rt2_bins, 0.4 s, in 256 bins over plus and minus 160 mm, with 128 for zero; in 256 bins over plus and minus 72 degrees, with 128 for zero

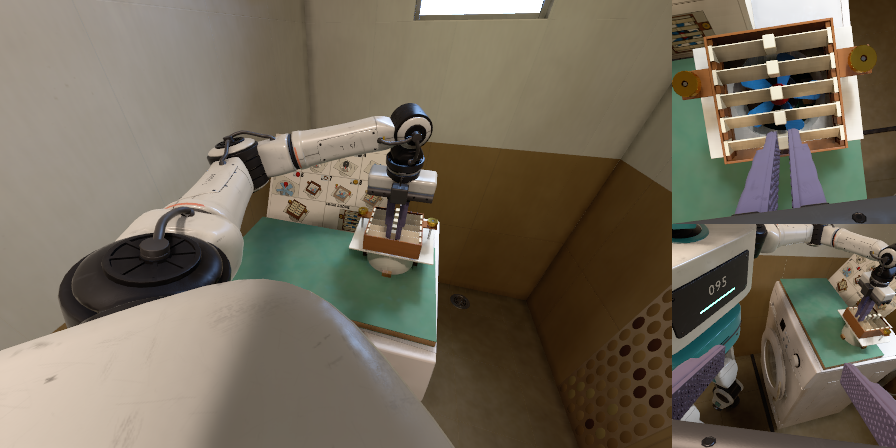R 334 -119 442, -26 77 -58, 92 38 8, 128. L 459 453 155, 11 11 -99, 72 -70 0, 11. Base. Head 63 36. Camera 110 78 533, 37 72 -58, 89 -46 0

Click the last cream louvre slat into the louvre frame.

0 128 128 128 128 128 128 0 128 129 121 128 128 128 255 128 128 128 128 128
